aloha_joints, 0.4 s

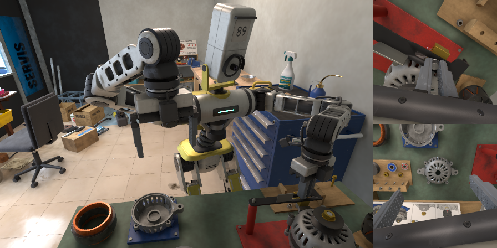R joints 144 52 -114 85 -59 113 -147, 401 -320 359, 0 0 -100, 0 100 0, 110. L joints 95 20 -83 84 -86 99 -112, 475 56 153, 0 0 -100, -7 100 0, 11. Torso joints 334. Base. Camera 786 -406 594, -86 30 -42, 34 94 -3
[1.660, 0.344, -1.452, 1.458, -1.500, 1.731, -1.947, 0.10, 2.520, 0.906, -1.982, 1.482, -1.035, 1.977, -2.573, 1.00, 0.334, 0.000, 0.000, 0.000]

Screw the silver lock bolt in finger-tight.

[1.677, 0.350, -1.477, 1.461, -1.481, 1.712, -1.636, 0.23, 2.520, 0.906, -1.982, 1.483, -1.035, 1.977, -2.572, 1.00, 0.334, 0.000, 0.000, 0.000]
